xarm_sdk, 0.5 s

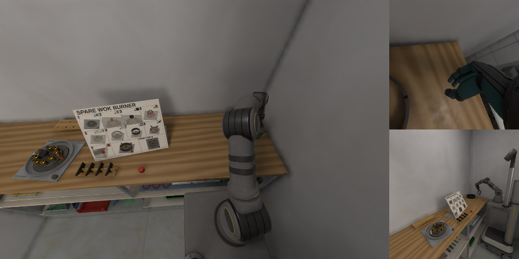R 451 -210 119, 28 13 -95, -86 -41 -31, 14, tips 12 26 104, 20 53 106, 5 52 105. Base. Camera 17 152 694, 65 -5 -76, -7 -100 0
arm.set_servo_cartesian([451.3, -209.7, 118.8, -162.2, 0.1, -64.4])
arm.set_gripper_position(149)
arm.move_thumb(12.2, 25.8, 104.0)
arm.move_index(20.2, 52.7, 105.6)
arm.move_middle(5.2, 52.4, 105.2)
base.move(0.0, 0.0, 0.0)

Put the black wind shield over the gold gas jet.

arm.set_servo_cartesian([451.5, -209.9, 118.6, -162.2, 0.1, -64.4])
arm.set_gripper_position(151)
arm.move_thumb(12.2, 25.7, 104.1)
arm.move_index(20.3, 53.4, 105.3)
arm.move_middle(5.2, 52.5, 105.2)
base.move(-0.2, -61.2, 0.0)
